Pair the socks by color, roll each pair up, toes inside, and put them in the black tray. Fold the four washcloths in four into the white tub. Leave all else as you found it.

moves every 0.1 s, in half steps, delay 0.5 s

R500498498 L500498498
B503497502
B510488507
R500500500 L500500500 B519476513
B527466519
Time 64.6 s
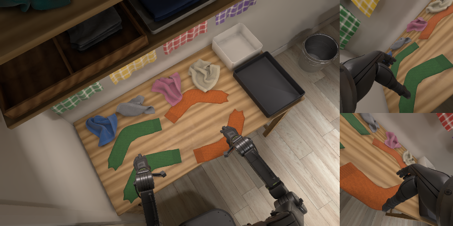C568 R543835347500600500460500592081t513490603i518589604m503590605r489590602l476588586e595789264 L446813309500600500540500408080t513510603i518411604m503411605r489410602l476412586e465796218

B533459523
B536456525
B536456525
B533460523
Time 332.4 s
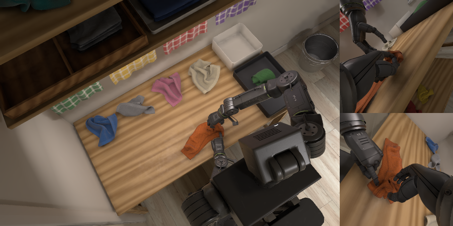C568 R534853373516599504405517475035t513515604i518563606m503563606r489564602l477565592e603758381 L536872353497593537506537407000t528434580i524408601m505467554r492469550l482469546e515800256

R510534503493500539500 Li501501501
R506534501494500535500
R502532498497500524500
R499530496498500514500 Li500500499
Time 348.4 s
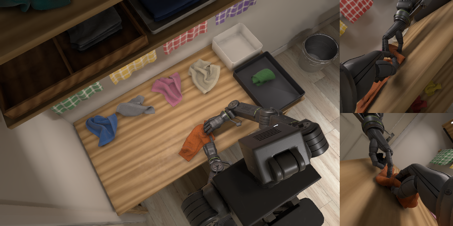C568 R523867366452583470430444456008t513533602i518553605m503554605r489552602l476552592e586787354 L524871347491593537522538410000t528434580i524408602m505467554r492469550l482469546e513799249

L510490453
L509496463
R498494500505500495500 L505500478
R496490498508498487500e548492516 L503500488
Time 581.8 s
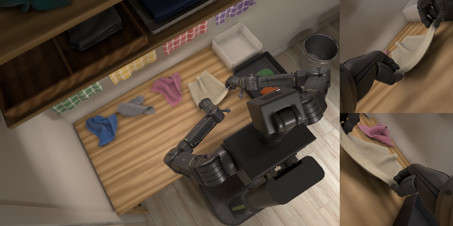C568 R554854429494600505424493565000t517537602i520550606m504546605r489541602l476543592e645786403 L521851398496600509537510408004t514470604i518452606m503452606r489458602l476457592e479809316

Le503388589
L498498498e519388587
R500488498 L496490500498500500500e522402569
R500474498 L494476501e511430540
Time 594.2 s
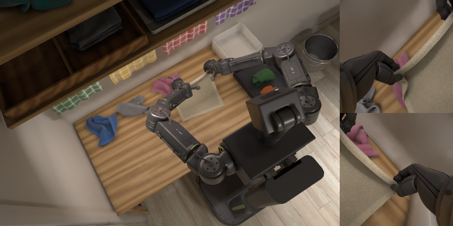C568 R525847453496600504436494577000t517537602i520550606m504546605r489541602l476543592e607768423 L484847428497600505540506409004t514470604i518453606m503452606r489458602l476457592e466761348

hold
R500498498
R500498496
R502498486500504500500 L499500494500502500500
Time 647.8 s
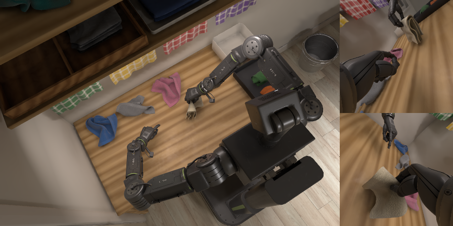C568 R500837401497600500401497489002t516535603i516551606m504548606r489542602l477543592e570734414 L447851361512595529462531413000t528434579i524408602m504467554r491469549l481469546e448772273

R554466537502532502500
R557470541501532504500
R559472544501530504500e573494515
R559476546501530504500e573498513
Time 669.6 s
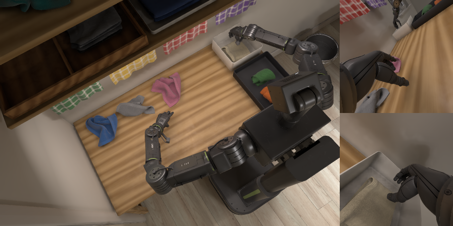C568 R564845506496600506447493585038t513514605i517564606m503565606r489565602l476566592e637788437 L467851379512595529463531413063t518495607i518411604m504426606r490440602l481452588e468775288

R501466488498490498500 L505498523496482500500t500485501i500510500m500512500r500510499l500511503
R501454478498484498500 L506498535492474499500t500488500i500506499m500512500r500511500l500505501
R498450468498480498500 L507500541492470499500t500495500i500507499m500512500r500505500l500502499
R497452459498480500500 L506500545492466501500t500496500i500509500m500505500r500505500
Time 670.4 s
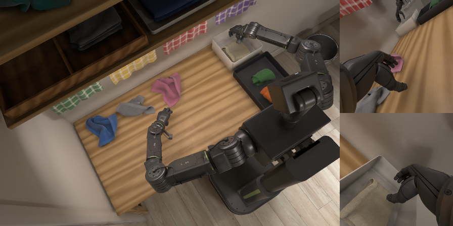C568 R564839503497600505442494581043t513511605i517567606m503567606r489568602l476569592e639786438 L467851384509596527473528408054t513493605i518425606m503427605r490428602l478431593e467775290

R493484443498482498500 L494504533492468501500t501494500i500504500m500502500e494430614
R492488436498480500500e510496499 L492508535490466503500t500499500i500501500m500500499e504454597
R492490435498478500500e521492497 L495512538490464501500m500500499e509478586
R492494435498480500500 L501516538490464501500t500502500m500499500e512490582
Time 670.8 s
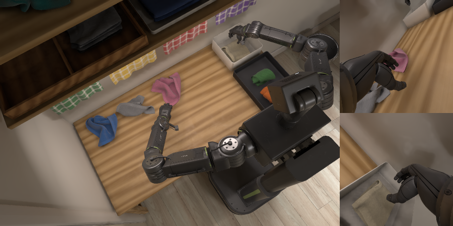C568 R563833496497600505434494575044t513511605i517567606m503567606r489568602l476569592e645783438 L468852391505597524490524404045t513490605i518431606m503432605r490433602l477430591e464771299

R490496434498480500500 L503518539490464501500e515498574
R490500434498480498500 L503520539490466501500t500501500e517506573
R490502434498480498500 L505524537490466501500e520510567
R490506434498480498500 L504528535490466499500e521518561
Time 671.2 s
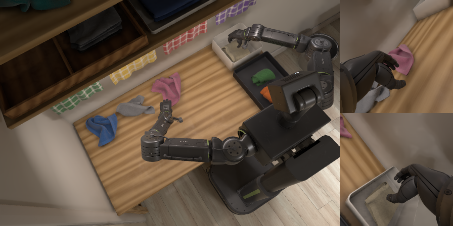C568 R562830486498600504425496566044t513511605i517567606m503567606r489568602l476569592e649782437 L468853399502598521510520403040t513486605i518434606m503434605r490433602l477431591e462759317

R490506434498480500500 L504528533492466499500e521524555
R490510434498478500500 L502530529492468499500e522532551
R490510434498478500500 L503528525492470501500e519534539
R490512436498480498500 L502524518494476499500e516532530
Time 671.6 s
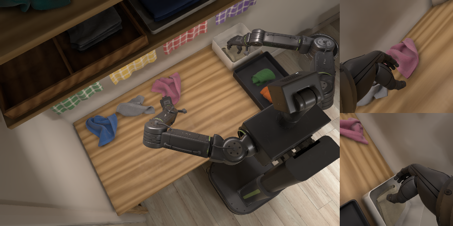C568 R560830474498600503418497557044t513511605i517567606m503567606r489568602l476569592e652781437 L468857406498599515531515406042t513488605i518433606m503433605r490433602l477431591e464758330

R490514434498480498500 L501518512496482500500e512528520
R490516436498480498500 L501514506498490500500e507524509
R492518436498480500500 L500514502e504524500
R491518440498480500500 L500512500e502522496
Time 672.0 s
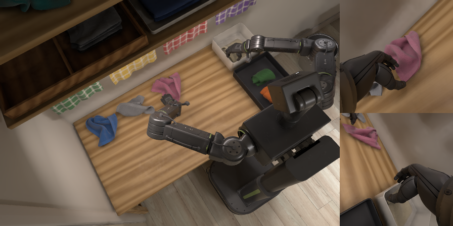C568 R559831463498600502411498546044t513511605i517567606m503567606r489568602l476569592e654782436 L468862412497600509549509413042t513488605i518433606m503433605r490433602l477431591e467762340

R493516445498482500500 L500512498e501522492
R493514457498486498500 L500512498e501522492
R496512467498490500500 L500512498e501522492
R497506479 L500508498e502514498
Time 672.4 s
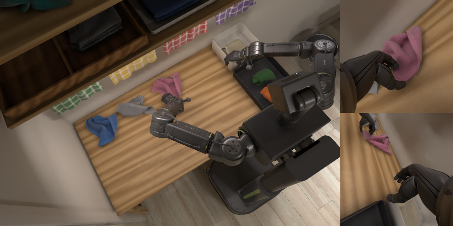C568 R557834452499600501406499535044t513511605i517567606m503567606r489568602l476569592e654784435 L468866414496600505558507419042t513488605i518433606m503433605r490433602l477431591e469766344

R499502488500496500500
hold
R500500498 Lt500498500i500503500m500502500r500502500l500503500
Lt500495500i500505500m500505500r500505500l500506500
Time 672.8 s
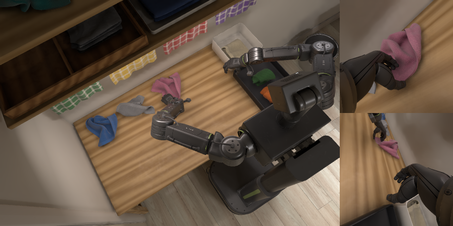C568 R556837443500600500403500525044t513511605i517567606m503567606r489568602l476569592e653785435 L468868414496600505558507419042t513488605i518433606m503433605r490433602l477431591e469770343

Li500505500
Li500504500m500505500r500504500
Lt500497500m500501500r500505500l500504500
Lt501491499i500505499m500502500r500506500l500505500
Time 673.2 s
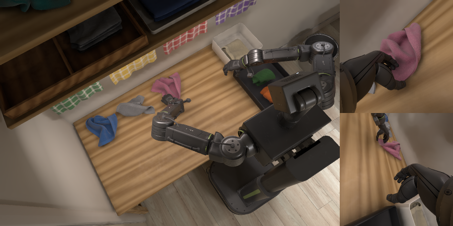C568 R556838441500600500403500523044t513511605i517567606m503567606r489568602l476569592e653786434 L468868414496600506558507419042t513488605i518433606m503433605r490433602l477431591e469771342

Lt501485497i500508498m500503499
Lt501484497i500509498m500504499r500503500l500503500
Lt500492498r500503500l500503500
Lt500500501i500503500m500502500r500503500l500504500
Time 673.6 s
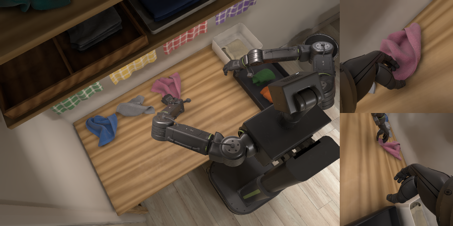C568 R556838441500600500403500523044t513511605i517567606m503567606r489568602l476569592e653786435 L468868414496600505558507419035t513486605i518438606m503438605r490439602l477437591e469771342

Lt499504502i500501501m500502501r500503500
Lt500502501r500503500l500503500
Lt500494498i500505499m500504500r500503500l500503500
Lt501490497i500507498m500505499r500503500l500503500
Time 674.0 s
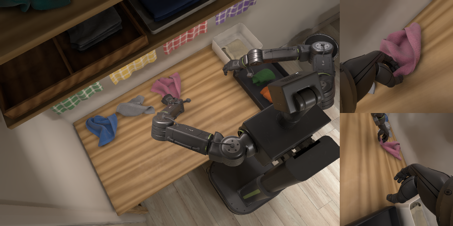C568 R555838442500600500403500523044t513511605i517567606m503567606r489568602l476569592e653786435 L468869414496600506558507419015t514471602i518446604m503441604r490444602l477442591e469772342

Lt501491497
Li499506499m500503500r500502500
Lt500494499l500501500
Lm500503500r500502500l500502500
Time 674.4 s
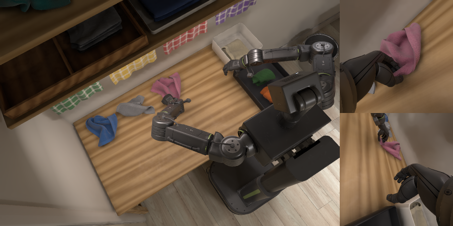C568 R556838441500600500403500523044t513511605i517567606m503567606r489568602l476569592e653786435 L468868414496600506558507419015t513473603i518447605m503443605r490448602l477447591e469772342

Lt500493498i500506498r500502500l500502500
Li500507498m500504500r500503500l500503500
Lt500493497i500508498m500504499
hold
Lt500492497r500501500
L505498495r500501500l500501500
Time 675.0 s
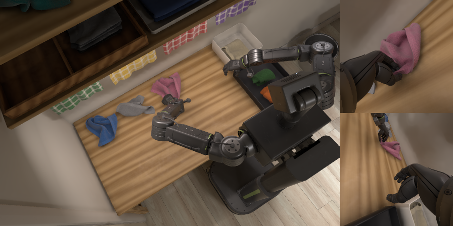C568 R556838441500600500403500523044t513511605i517567606m503567606r489568602l476569592e653786435 L468868414496600506558507419005t514467602i517450605m503448604r490452602l477450591e469772342

L511488489i500508497m500503499e494504485
L520478482500502500500e488504468
L530468473500504500500t500491497e483502456
L538464466502506500500e483498456
L545466463502508500500
L549470462500508500500r500501500
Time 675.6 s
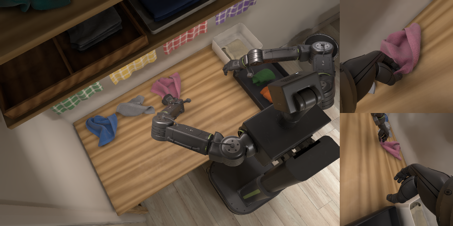C568 R556838441500600500403500523044t513511605i517567606m503567606r489568602l476569592e653786435 L468868414496600506558507419004t514467602i517451605m503450604r490455602l476453591e469772342

L551476462500508500500
L553480462500508500500
L553484462500508500500e495510473
L555486461500506500500e497516473
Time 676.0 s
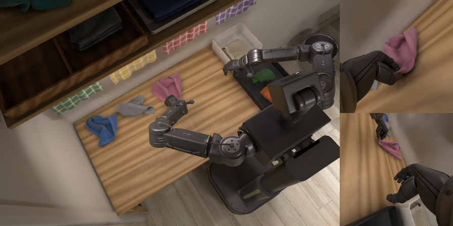C568 R555838441500600500403500523044t513511605i517567606m503567606r489568602l476569592e653786435 L474863409496600506556507417003t515467602i518451605m503450604r490455602l476454591e467772335

L555490461500506500500e498514480
L555492461500508500500
L557492461500508500500
L557494461500508500500
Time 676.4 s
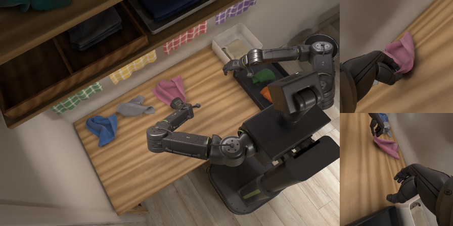C568 R555838441500600500403500523044t513511605i517567606m503567606r489568602l476569592e653786435 L483859403496600507552508415003t515467602i518451605m503450604r490456602l476454591e465771329

L557496461500506500500
L557498463502506500500
L557498463502508500500e504514502
L555500464500508498500e505514505
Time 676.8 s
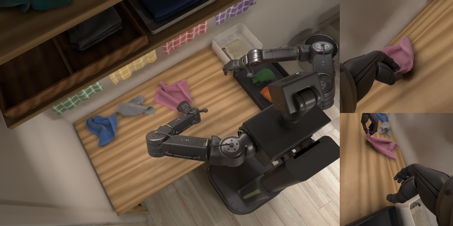C568 R555838441500600500403500523044t513511605i517567606m503567606r489568602l476569592e653786435 L492857397496600507548508413003t515467602i518451605m503450604r490456602l476454591e465773325

L551500466500506500500e505514507
L544500469500506500500e507516507
L537500474
L526500483
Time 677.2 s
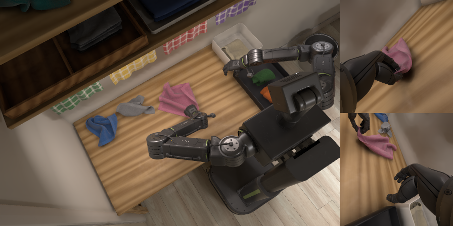C568 R555838441500600500403500523044t513511605i517567606m503567606r489568602l476569592e653786435 L502857390496600508545509411003t515467602i518451605m503450604r490456602l476454591e465775324

L515500492
hold
hold
hold
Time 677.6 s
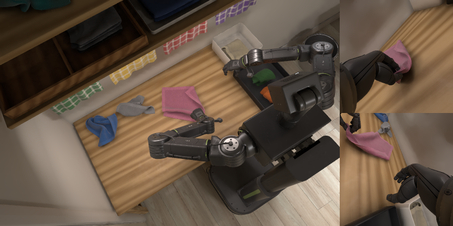C568 R555838441500600500403500523044t513511605i517567606m503567606r489568602l476569592e653786435 L511857385496600508541509409003t515467602i518451605m503450604r490456602l476454591e466778324

hold
hold
L499500496
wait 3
R487498490500498498500t500503500i500497500m500497500r500498500l500498500
R470500482500494496500t500506500i500495500m500494500r500495500l500495500
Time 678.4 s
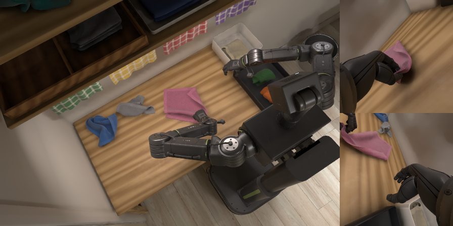C568 R555838441500600500403500523044t513511605i517567606m503567606r489568602l476569592e653786435 L513857384496600508540509409003t515467602i518451605m503451604r490456602l476454591e466780325

R449500472501490494500i500495500r500495500
R436500466501486492500t500505500i500494500m500494500r500495500l500495500
R428500461501486490500t500505500i500493500m500494500r500495500l501495500
R427502459499484490500t500504500i500494500m500494500r500495500l501495500
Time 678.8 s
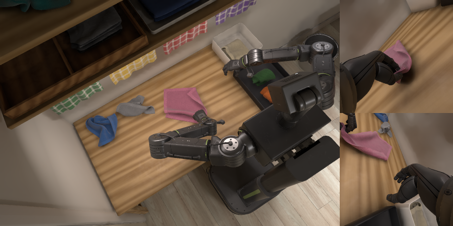C568 R555838441500600500403500523043t513511605i517567606m503567606r489568602l476569592e653786435 L513857383496600508540509409003t515467602i518451605m503451604r490456602l476454591e466780325

R427504459499484490500t500505500i500493500m500494500r500495500l500495500
R425504458501484492500t500505500i500493500m500494500r500495500l500495500
R425506458501484492500t500505500i500493500m500494500r500495500l500495500
R427508459501484492500t500505500i500493500m500494500r500495500l500495500
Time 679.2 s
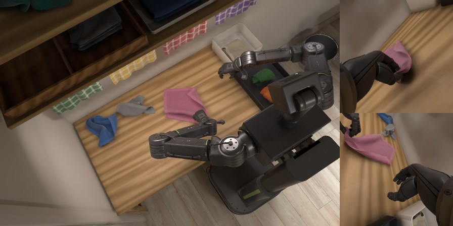C568 R547838437504600500401504516030t513517605i517560606m503560606r489562602l476563592e645788436 L513857384496600508541509409003t515467602i518451605m503451604r490456602l476454591e466780325

R427510459501484492500t500505500i500493500m500494500r500495500l500495500
R429514459501484492500t500505499i500493499m500494499r500495500l500495500e407498484
R429516459501484492500t500506500m500494500r500494500l500494500
R428520461501484492500m500496500r500494500l500494500
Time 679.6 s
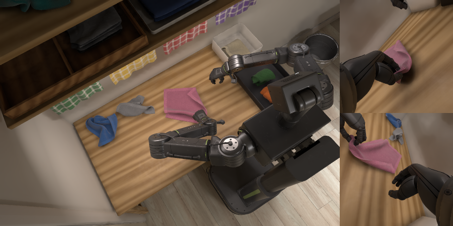C568 R534839430510599501401510507016t513523605i517552606m503552606r489555602l477557592e629790437 L513857383496600508541509409003t515467602i518451605m503451604r490456602l476454591e466780325

R430526461501486490500t500504500r500494500l500495500
R434532462499484490500t500506499
R438538464499484492500t500509497i500495499m500497499
R442546467501484492500t502519492i499489496m501495497
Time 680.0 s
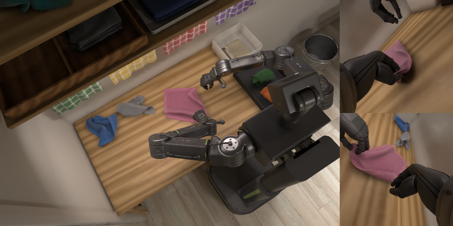C568 R521841422516599503401516497002t513529604i517543606m503545605r489549602l477550592e613791435 L513857383496600508541509409003t515467602i518451605m503451604r490456602l476454591e466780325

R449556472501484492500t501511495i499492497m501497498
R459564475501486492500t501502499i500497499m500500499
R472566480501486494500
R481564488501486494500t501503499
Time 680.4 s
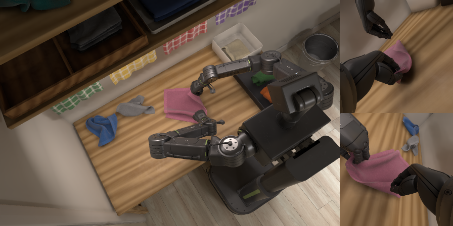C568 R509846416522597504403522488000t513534605i517543605m503542606r489543602l476544592e597791429 L513857383496600508541509409003t515467602i518451605m503451604r490456602l476454591e466780325

R491554493501490494500
R500542498502492496500
R515524512t501503499
R529512524
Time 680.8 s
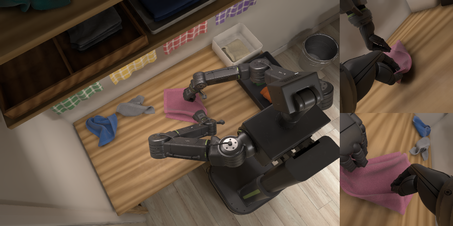C568 R500856411527596506406528479000t512535604i518541605m503541604r489542602l477544592e584793419 L513857383496600508541509409003t515467602i518451605m503451604r490456602l476454591e466780325

R528502522i500499499
hold
Ri500498499m500498500r500497500l500498500
Rt502515494i499492497m501495499r500496500l500496500
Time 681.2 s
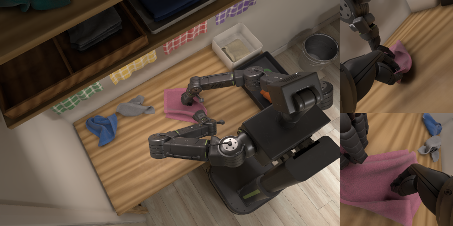C568 R498866410530595509409531473000t512534604i518541605m503541604r489542602l477544592e577795410 L513857383496600508541509409003t515467602i518451605m503451604r490456602l476454591e466780325

Rt504526487i498486494m501492497
Rt505531482i497483491m501491495
L504498500
Rt506527484
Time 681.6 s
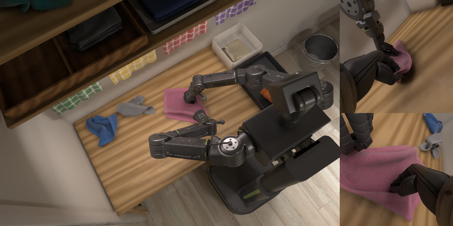C568 R501867413529595509409531473000t512534604i518541605m503541604r489542602l476544592e580796413 L513857384496600508540509409003t515467602i518451605m503451604r490456602l476454591e466780325

hold
R508498503m501490495
R520500515t506526484
R533500528
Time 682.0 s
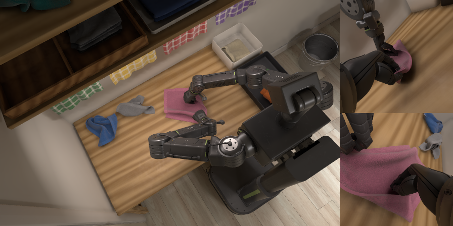C568 R501866413530595509409531473000t511539602i518539604m503540605r489538602l476540592e580796413 L513857383496600508541509409003t515467602i518451605m503451604r490456602l476454591e466780325

R542500535e532498532
R544500538
R544500538
R544500536
R544496534
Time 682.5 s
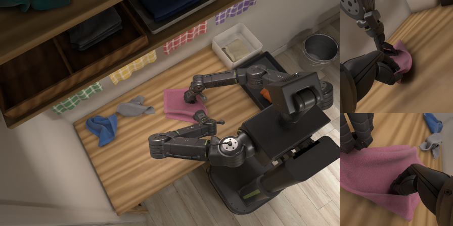C568 R502867414529595509409531473000t511540602i518538604m504540606r489538602l476540592e581796414 L513857383496600508541509409003t515467602i518451605m503451604r490456602l476454591e466780325

R544496534t503512495i499495497m500496497r500504500l500502500
R546494534t502507497i500498499m499498498l500504500
R546494532t502509496i500496499
R544494532t500501499i500499500m499500500
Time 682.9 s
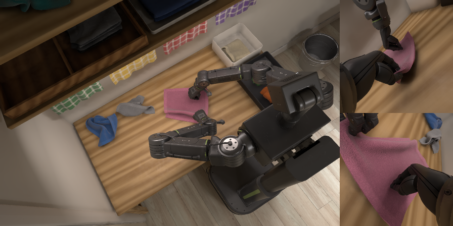C568 R509867421529595510409531473000t511540602i518538604m504540606r489538602l476540592e588796420 L513857384496600508540509409003t515467602i518451605m503451604r490456602l476454591e466780325

R544494532t500497500i499500500
R544494532
R545492530498502502500t500498500i500501500m500501500r500501500
R539484525499508506500t500491501i502507502m499508501r500508501l499507501
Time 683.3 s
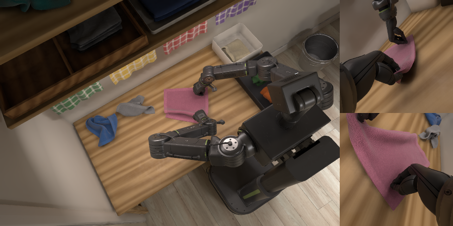C568 R515867426529595509409531473000t511539603i518540605m504541606r489540602l477541592e595797424 L513857383496600508541509409003t515467602i518451605m503451604r490456602l476454591e466780325

R536472519499516512500t500480502i502519503m498519502r500519501l499514501
R537458509500526518500t501476501i501526502m500521501r500521500l500521500e575490526
R542446501499532524500i500518500m501514499r500514499
R548442488497536526500i499512499m502509499r500508499l501510499
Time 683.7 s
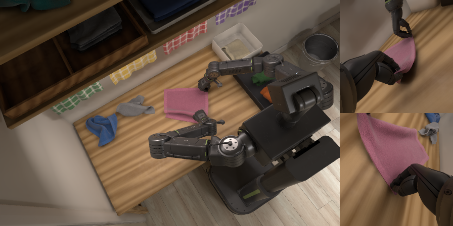C568 R523866433529595509409531473000t511537602i519541605m502542606r489542602l476544592e602796428 L513857383496600508541509409003t515467602i518451605m503451604r490456602l476454591e466780325

R545444475497538528500i498505497m501504499l501505499
R540450467497536526500t501499500
R533458464497532522500
R524468467498524518500t501501501i499500499
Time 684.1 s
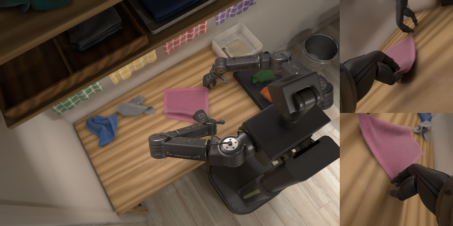C568 R529862437524597507405525480024t511520604i520556608m501558607r489559603l475558593e612796432 L513857383496600508540509409003t515467602i518451605m503451604r490456602l476454591e466780325

R517478474499518512500
R510488485499510508500
hold
R502498496
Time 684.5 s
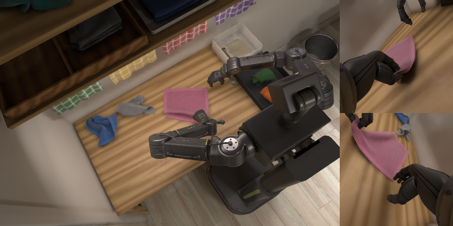C568 R537852434509600502400509502043t512511604i519567606m503566606r489567602l477569592e630795434 L513857384496600508540509409003t515467602i518451605m503451604r490456602l476454591e466780325

hold
hold
R490504501500498500500
R477510505502496502500
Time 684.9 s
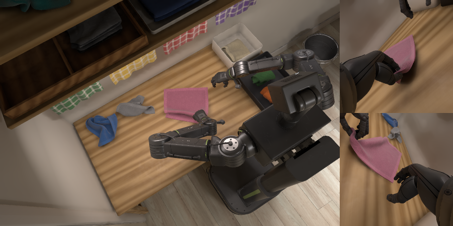C568 R540848429500600500401500514042t512512605i518567605m503567606r489567602l477569592e637797433 L513857383496600508541509409003t515467602i518451605m503451604r490456602l476454591e466780325

R461518507501494504500
R450524510501492504500
R446530511501492504500
R448534512501490504500
R450538510501490506500
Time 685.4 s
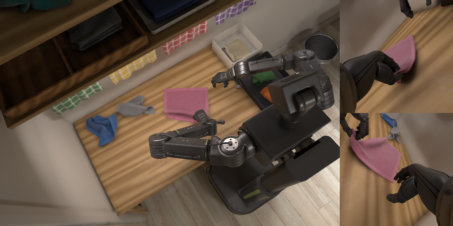C568 R539848429500600500401500514042t512512605i518567605m503567606r489567602l477569592e637797433 L513857384496600508540509409003t515467602i518451605m503451604r490456602l476454591e466780325

R455542508501490506500
R461544505501492506500
R469544504501492504500
R477536503501494504500
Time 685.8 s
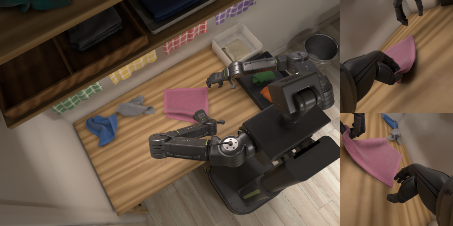C568 R533851430498600500401498511042t512512605i518567605m503567606r489567602l477569592e630799432 L513857384496600508541509409003t515467602i518451605m503451604r490456602l476454591e466780325

R486528500
R494522499500498502500
R498516498
R500512498
